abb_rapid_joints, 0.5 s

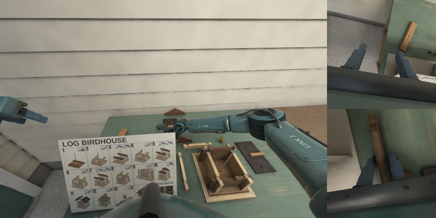R joints 75 26 -109 81 -78 38 -42, 476 -22 21, 2 50 -87, 100 -4 -1, 32. L joints 105 91 -88 117 -94 80 26, 428 423 328, 47 -1 -88, -2 -100 0, 63. Torso joints 500. Base. Head -5 38. Camera 115 -8 590, 78 -7 -62, -9 -100 0
T_ROB_R: MoveAbsJ [74.7,25.8,-109.5,81.2,-78.5,37.6,-41.9], vmax, fine, tool0;
T_ROB_R: g_MoveTo 32.1;
T_ROB_L: MoveAbsJ [105.3,90.8,-88.2,117.0,-94.4,80.2,25.7], vmax, fine, tool0;
T_ROB_L: g_MoveTo 62.5;
Set_torso [500.0];
Set_base [0.0,0.0,0.0];
Set_head [-5.0,38.1];

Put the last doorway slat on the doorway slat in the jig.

T_ROB_R: MoveAbsJ [74.7,25.8,-109.5,81.2,-78.5,37.5,-41.9], vmax, fine, tool0;
T_ROB_R: g_MoveTo 0.1;
Set_base [-0.1,-0.1,0.0];
